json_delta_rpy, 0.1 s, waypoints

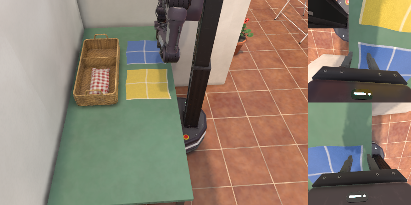R 177 -332 60, 0 0 -100, -99 -16 0, 44. L 136 -111 60, 0 0 -100, 99 16 0, 44. Base. Camera 79 1256 1149, 6 -64 -76, -100 -10 0

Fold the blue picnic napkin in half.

{"right": {"position": {"x": 1.0, "y": -1.5, "z": -29.0}, "rotation": {"roll": -0.1, "pitch": -0.1, "yaw": -0.5}}, "left": {"position": {"x": 7.0, "y": 5.2, "z": -30.3}}, "base": {"forward": 0.0, "left": 0.4, "turn_left": 0.0}}
